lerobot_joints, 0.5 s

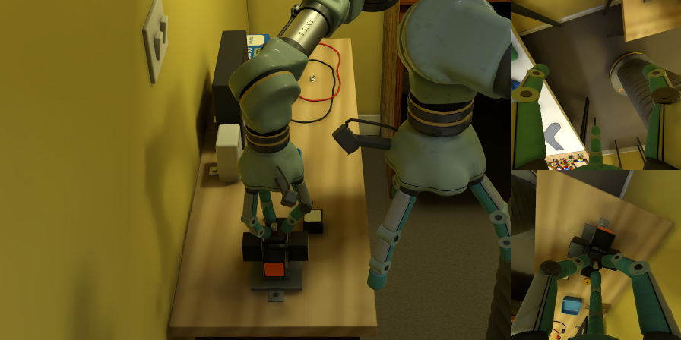R joints 92 8 -108 56 -106 91 -135, 622 -63 107, 0 0 -100, 90 -44 0, 22, tips 0 -19 147, 16 9 146, -16 9 146. L joints 111 41 -96 94 -114 119 -77, 512 230 305, 0 0 -100, 0 -100 0, 142, tips 0 82 147, 71 -41 147, -71 -41 147. Torso joints 354. Camera 783 786 862, -13 -79 -60, -97 21 -7
{"right_j1.pos": 92.2, "right_j2.pos": 8.3, "right_j3.pos": -107.6, "right_j4.pos": 56.1, "right_j5.pos": -105.7, "right_j6.pos": 91.4, "right_j7.pos": -135.1, "right_grip.pos": 15, "right_thumb_x.pos": 0.0, "right_thumb_y.pos": -19.3, "right_thumb_z.pos": 146.8, "right_index_x.pos": 16.3, "right_index_y.pos": 9.3, "right_index_z.pos": 146.1, "right_middle_x.pos": -15.8, "right_middle_y.pos": 9.1, "right_middle_z.pos": 146.3, "left_j1.pos": 111.5, "left_j2.pos": 40.6, "left_j3.pos": -96.2, "left_j4.pos": 93.5, "left_j5.pos": -113.9, "left_j6.pos": 119.3, "left_j7.pos": -77.4, "left_grip.pos": 100, "left_thumb_x.pos": 0.0, "left_thumb_y.pos": 82.0, "left_thumb_z.pos": 146.6, "left_index_x.pos": 71.1, "left_index_y.pos": -41.1, "left_index_z.pos": 146.5, "left_middle_x.pos": -71.1, "left_middle_y.pos": -41.0, "left_middle_z.pos": 146.5, "t1.pos": 353.6}

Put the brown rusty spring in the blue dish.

{"right_j1.pos": 91.5, "right_j2.pos": 8.1, "right_j3.pos": -107.6, "right_j4.pos": 55.6, "right_j5.pos": -105.8, "right_j6.pos": 90.8, "right_j7.pos": -135.1, "right_grip.pos": 14, "right_thumb_x.pos": 0.0, "right_thumb_y.pos": -16.8, "right_thumb_z.pos": 146.8, "right_index_x.pos": 15.0, "right_index_y.pos": 8.4, "right_index_z.pos": 146.7, "right_middle_x.pos": -14.0, "right_middle_y.pos": 8.2, "right_middle_z.pos": 146.8, "left_j1.pos": 111.5, "left_j2.pos": 40.6, "left_j3.pos": -96.2, "left_j4.pos": 93.5, "left_j5.pos": -113.9, "left_j6.pos": 119.3, "left_j7.pos": -77.4, "left_grip.pos": 100, "left_thumb_x.pos": 0.0, "left_thumb_y.pos": 82.0, "left_thumb_z.pos": 146.6, "left_index_x.pos": 71.1, "left_index_y.pos": -41.1, "left_index_z.pos": 146.5, "left_middle_x.pos": -71.1, "left_middle_y.pos": -41.0, "left_middle_z.pos": 146.5, "t1.pos": 353.7}
